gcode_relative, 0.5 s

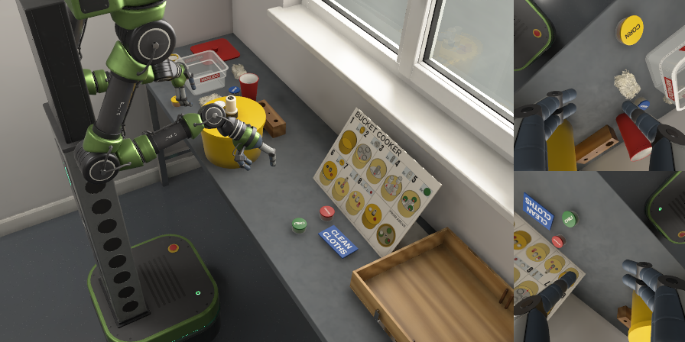R 360 -282 1001, 34 -7 -94, -68 67 -30, 66, tips 0 -42 146, 12 41 146, -12 41 147. L 358 278 918, 34 7 -94, 64 71 29, 65, tips 0 41 145, 12 -40 147, -12 -40 147. Base. Camera -252 -1405 2152, 35 65 -68, 88 -48 -1

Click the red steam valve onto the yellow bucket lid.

M2
